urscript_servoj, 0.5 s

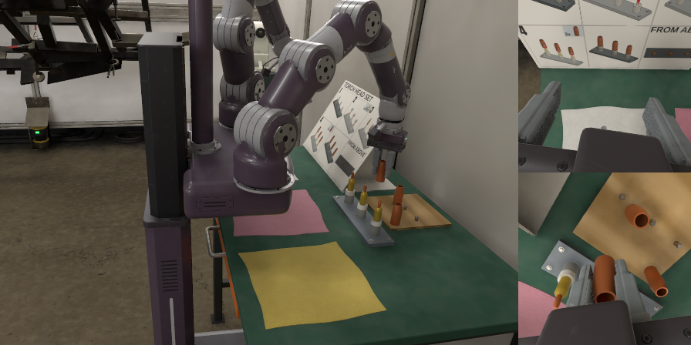R joints -31 40 7 91 0 41 -19, 446 41 939, 0 0 -100, 76 -65 0, 25. L joints 53 -19 26 129 43 32 -96, 295 367 1076, 47 3 -88, -12 -99 -9, 94. Torso joints 719. Base. Camera -97 -981 1414, 17 90 -41, 99 -16 4
servoj([-0.5361, 0.7046, 0.1293, 1.5937, 0.0044, 0.7099, -0.3358]) # right
rq_move(188) # right
servoj([0.9231, -0.3296, 0.4514, 2.2579, 0.7472, 0.5554, -1.6684]) # left
rq_move(0) # left
set_torso([0.719])
set_base([0.000, 0.000, 0.0000])

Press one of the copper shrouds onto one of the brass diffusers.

servoj([-0.6485, 0.5025, 0.1619, 1.7889, 0.0056, 0.6899, -0.2253]) # right
rq_move(254) # right
